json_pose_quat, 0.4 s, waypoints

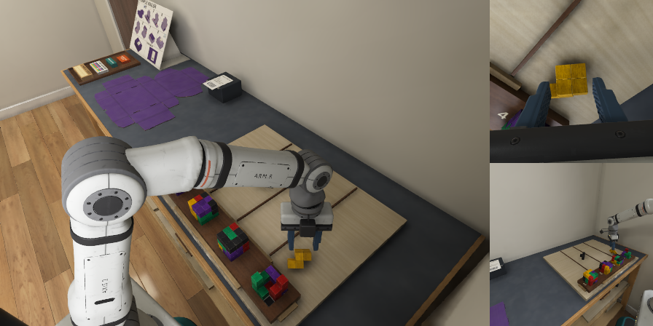R 459 -229 73, -11 -8 -99, 58 -81 0, 47. Camera 89 -397 725, 54 49 -69, 62 -78 -6
{"arm": {"position": [0.459, -0.229, 0.073], "rotation": [0.020, 0.950, 0.305, -0.065], "gripper": 0.047}}

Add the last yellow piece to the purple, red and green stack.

{"arm": {"position": [0.457, -0.231, 0.057], "rotation": [0.025, 0.949, 0.305, -0.070]}}
